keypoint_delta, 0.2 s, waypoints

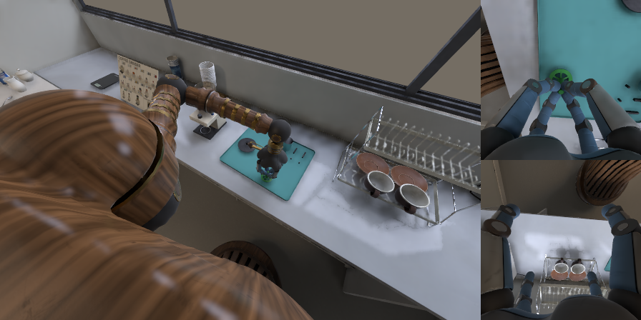R 573 339 -71, 0 100 0, -30 0 95, 195, tips 0 -110 179, 109 0 179, 0 109 179, -109 0 179. L 138 693 412, 0 100 0, -27 0 96, 8, tips 0 14 179, 14 0 178, 0 -14 179, -14 1 178. Base. Camera 1641, 0 82 57, 100 0 0

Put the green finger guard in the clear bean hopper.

R500500500500500500500500500m500500500r500500500 L500500500502500492498500508t500490494i486500492m500515491r514499492 B500500500
